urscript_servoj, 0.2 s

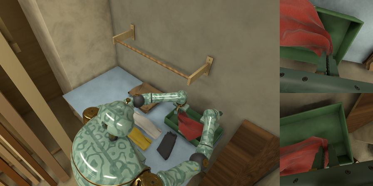R joints 76 14 -49 54 80 -110 -121, 673 -177 153, 27 1 -96, 7 -100 1, 11. L joints 85 0 -71 45 89 -103 -101, 655 47 153, 27 4 -96, -8 100 2, 4. Torso joints 350. Base. Camera -87 -389 1158, 44 56 -70, 77 -64 -2
servoj([1.3234, 0.2372, -0.8558, 0.9465, 1.4048, -1.9133, -2.1202]) # right
rq_move(230) # right
servoj([1.4892, -0.0052, -1.2434, 0.7815, 1.5474, -1.7925, -1.7640]) # left
rq_move(246) # left
set_torso([0.350])
set_base([0.000, 0.000, 0.0000])

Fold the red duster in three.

servoj([1.3224, 0.2384, -0.8563, 0.9499, 1.4045, -1.9136, -2.1182]) # right
rq_move(241) # right
servoj([1.4876, -0.0015, -1.2443, 0.7890, 1.5455, -1.7905, -1.7606]) # left
rq_move(242) # left
set_base([0.000, 0.000, 0.0001])
